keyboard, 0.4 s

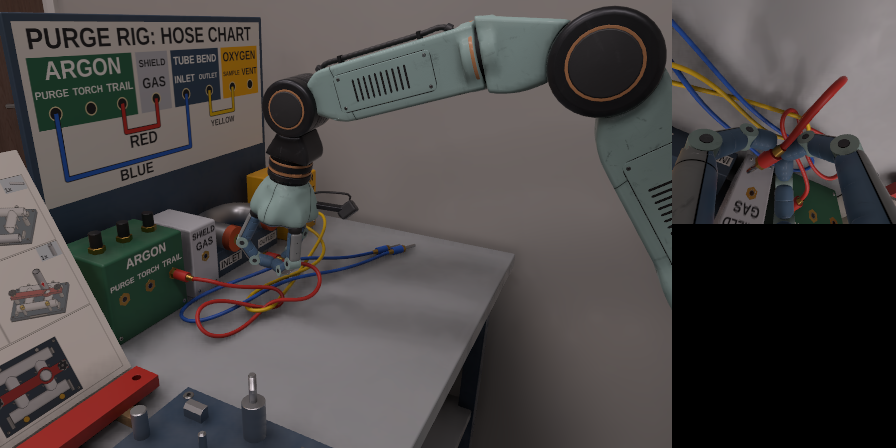R -84 350 712, -15 98 10, -49 1 -87, 4, tips 0 -16 133, 2 3 130, -9 5 129. Base. Camera 419, 1 36 93, 100 -2 0

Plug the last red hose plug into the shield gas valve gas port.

> a45 f16 w13 i1 q5 j2 z9
